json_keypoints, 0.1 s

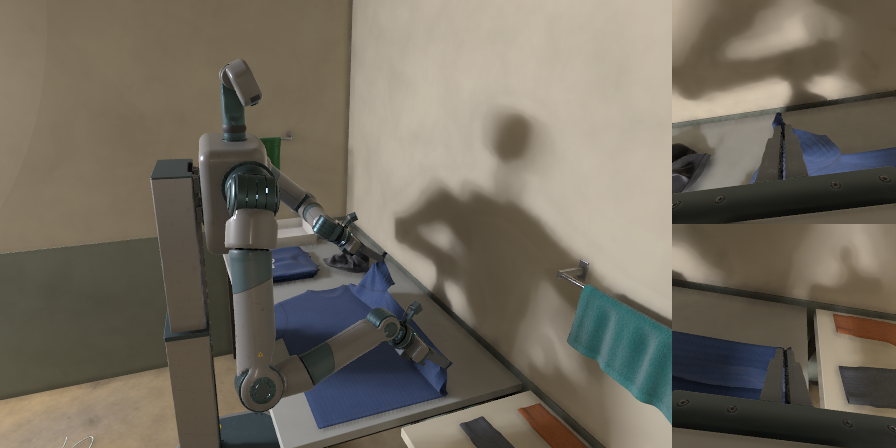R 573 -342 94, 77 5 -64, 7 -100 1, 4. L 557 133 202, 82 6 -57, 7 -100 0, 4. Base. Camera -20 -1238 900, 27 89 -36, 96 -28 2
{"right": {"points": [480.9, -347.9, 170.6, 572.2, -330.3, 93.8, 573.9, -354.5, 94.0]}, "left": {"points": [458.5, 125.8, 271.0, 557.6, 121.1, 202.5, 555.9, 145.0, 202.5]}, "base": [0.0, 0.0, 0.000]}

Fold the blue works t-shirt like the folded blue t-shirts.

{"right": {"points": [479.8, -348.1, 172.0, 571.6, -330.8, 95.7, 573.2, -354.1, 95.9]}, "left": {"points": [456.1, 125.3, 271.1, 555.2, 121.7, 202.5, 553.6, 143.6, 202.6]}}
